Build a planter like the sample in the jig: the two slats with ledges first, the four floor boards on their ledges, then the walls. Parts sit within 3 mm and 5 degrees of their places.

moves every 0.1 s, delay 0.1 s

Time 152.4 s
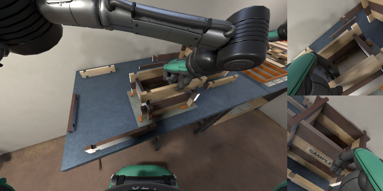C549 R621557361499600501466499594028t515525624i524568625m507569626r490540566l479539559e624516256 L533557313500600503533503406009t515464624i523441625m506441625r491460560l480462554e456500293 E500541

R499540499
R500534499
R500520499
hold
R499500500
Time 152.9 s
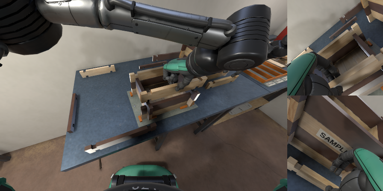C549 R621575361499600500467500594028t515525624i524568625m507569626r490540566l479539559e625519256 L533556313500600503533503406009t515464624i523441625m506441625r491460560l480462554e456500293 E500541

hold
L500500500
R500499500 L500503500500499500500
L499506499
L499510498
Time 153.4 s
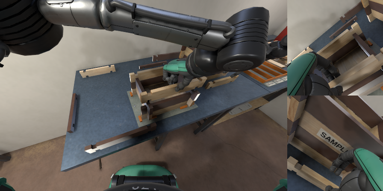C549 R621575361499600500467500594028t515525624i524568625m507569626r490540566l479539559e625520256 L533557313500600503534503406009t515464624i523441625m506441625r491460560l480462554e456500293 E500541

L499512499
L500511500
L500510500
L500509500
L500507500
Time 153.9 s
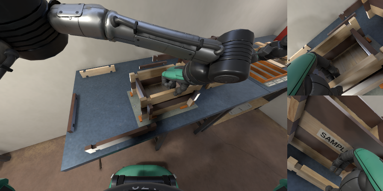C549 R621575361499600500467500594028t515525624i524568625m507569626r490540566l479539559e625520256 L533563312500600503534503406009t515464624i523441625m506441625r491460560l480462554e457503294 E500541

L500504500
hold
hold
R500483500 Lt501489497i499505498m500505498l499500500
R500466501 L500499500t500501500i500501500m500501500l500500501
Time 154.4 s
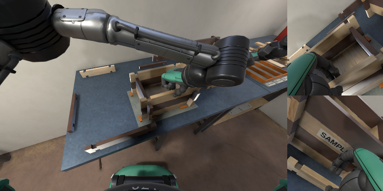C549 R621575361499600500467500594028t515525624i524568625m507569626r490540566l479539559e625520256 L533565312500600503534503406009t515464624i523441625m506441625r491460560l480462554e457504294 E500541

R499458500 Li500499500m500499500l501500500
R499461500 Lt500501500i500498500m500498500l501500500
R500471501501501500500e498490501 Lt500501500i500498500m500498500
R501483502501501499500 L500498500t500502500i500497500m500497500
R501496503501501499500 L500492500t500508500i500494500m500494500r500500502l500500501
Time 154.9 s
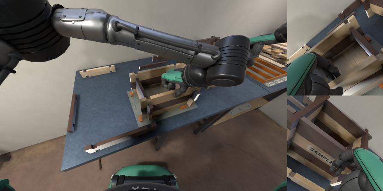C549 R621557361499600501467499594028t515525624i524568625m507569626r490540566l479539559e624515256 L533565313500600503534503406014t515467624i523438625m506438625r491460559l480462554e457504294 E500541

R501508503 L500486500r500500504l500500502
R500524502 L500478500m500496500l500499504
R500537500 L498474501i500498500r499499503
R500541499 L493482504r500500502l500499503
R500535499501500500500 L486493509r500500502
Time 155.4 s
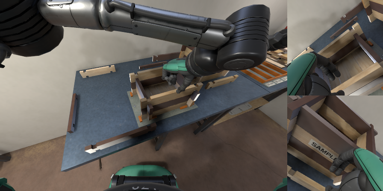C549 R621567362500600501468499595028t515525624i524568625m507569626r490540566l479539559e624517256 L532555313500600503534503406027t514475624i523432625m506432625r490459564l479461558e456501293 E500541

R500520499 L473499519r500500502e471499501
Re500499500 L460500528499500500500e459498499
R499500500 L451500534
L447500536
L446501537
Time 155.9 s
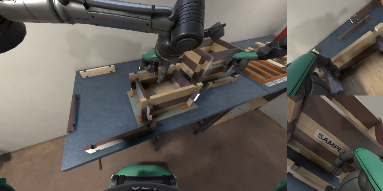C549 R621575362500600502468498595028t515525624i524568625m507569626r490540566l479539559e625519256 L514555326500600502534502406028t514475624i523432625m506432625r490459566l479461560e439500293 E500541

L446500537
R500499500 L446499537500499500500e459506487
L446500537e464506486
L447502537500500500500e468507486
L447507537499500500500
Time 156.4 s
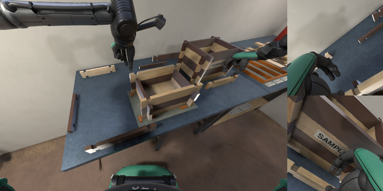C549 R621575362500600502468498595028t515525624i524568625m507569626r490540566l479539559e625519256 L485555346500600501534501406028t514475624i523432625m506432625r490459566l479461560e416504287 E500541

L447512538
L446521537
L446524537e484516493
L446524538500500500500e489513495
L447523538e493512497
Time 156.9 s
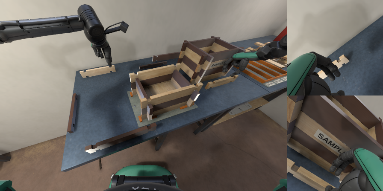C549 R621575362500600502468498595028t515525624i524568625m507569626r490540566l479539559e625519256 L456564366500600499534499406028t514475624i523432625m506432625r490459566l479461560e404512282 E500541

L448523537
L450523535
L456524531
L468524523
L481522515
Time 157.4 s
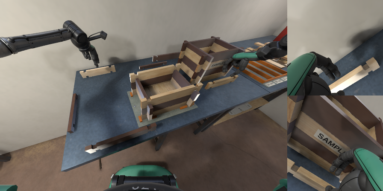C549 R621575363500600502468498595028t515525624i524568625m507569626r490540566l479539559e625519256 L430577384500600499534499406028t514475624i523432625m506432625r490459566l479461560e403520283 E500541

L493513507500500501500
hold
hold
hold
hold
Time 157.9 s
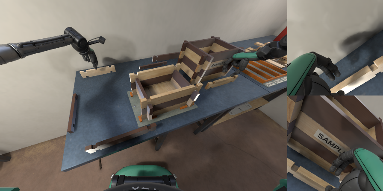C549 R621575363500600502468498595028t515525624i524568625m507569626r490540566l479539559e625519256 L426582387500600499534499406028t514475624i523432625m506432625r490459566l479461560e405523284 E500541

hold
hold
R499500499
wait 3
R502520500t500504500i500496500m499494499
R503538499499500500500
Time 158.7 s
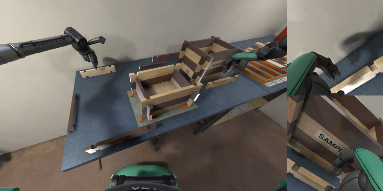C549 R621575362500600502468498595028t515525624i524568625m507569626r490540566l479539559e625519256 L426582387500600499534499406028t514475624i523432625m506432625r490459566l479461560e405523284 E500541

R502536499t500504500 L500500500
R500520500t499504500i500496500m500496500
R500508499m500496500
R500503499t500503500i500496500m500496500
Rt500504500i500496500m500496500
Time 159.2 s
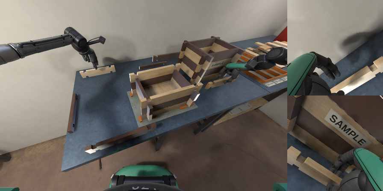C549 R622589362500600501468499595016t515531624i524562625m506561625r490540566l479539559e624523258 L426582387500600499534499406028t514475624i523432625m506432625r490459566l479461560e405523284 E500541

R500501500t500504500i500496500m500496500
Rt500499500i500496500m500501500
Rt501505499i499499500m500498499
Rt502515495i498496498m500494497r500501498l500501498
Rt502523492i498492497m499490496r500500497l501500497
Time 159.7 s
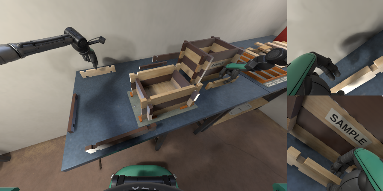C549 R622589362500600501468499595012t515532625i524558625m506559625r490540566l479539559e624524258 L426582387500600499534499406028t514475624i523432625m506432625r490459566l479461560e405523284 E500541

Rt502522491i498490496m499490495l501500497
Rt502521492l501499497
hold
Rt502520492
hold
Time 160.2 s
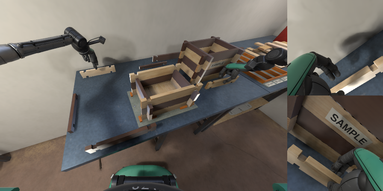C549 R622589362500600501468499595009t515535624i523559625m506559625r490540563l479538555e624524258 L426582387500600499534499406028t514475624i523432625m506432625r490459566l479461560e405523284 E500541

hold
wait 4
R500493500
R499485499
R497476493500497500500
R494471484500494500500
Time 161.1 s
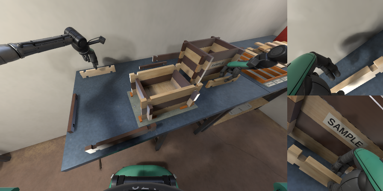C549 R621585362500600501468499595009t515535624i523559625m506559625r490540563l479538555e625523257 L426582387500600499534499406028t514475624i523432625m506432625r490459566l479461560e405523284 E500541

R487468470501488500500
R481468457500481500500
R474469449500475501500
R467469447500471501500
R459469451499468501500
